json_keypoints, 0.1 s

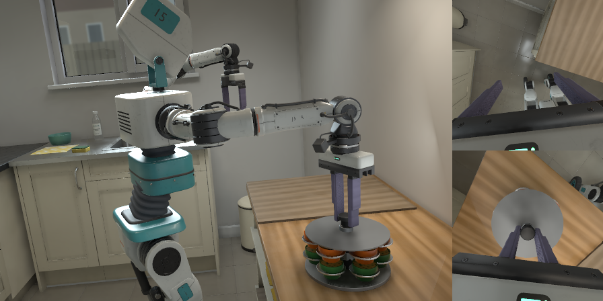R 264 -697 992, 0 0 -100, 0 100 0, 34. L 428 103 1166, 0 0 -100, 0 -100 0, 128. Base. Camera -367 -1338 1373, 44 87 -22, 88 -47 -8
{"right": {"points": [263.4, -697.3, 1112.1, 263.8, -724.4, 992.0, 263.6, -670.1, 992.1]}, "left": {"points": [427.7, 103.5, 1285.8, 427.9, 29.5, 1165.8, 427.9, 177.5, 1165.8]}, "base": [0.0, 0.0, 0.000]}

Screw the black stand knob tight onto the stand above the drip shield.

{"right": {"points": [263.4, -697.3, 1112.0, 263.8, -729.9, 992.0, 263.5, -664.5, 992.1]}, "left": {"points": [427.9, 103.3, 1285.8, 428.1, 29.4, 1165.8, 428.1, 177.4, 1165.8]}}
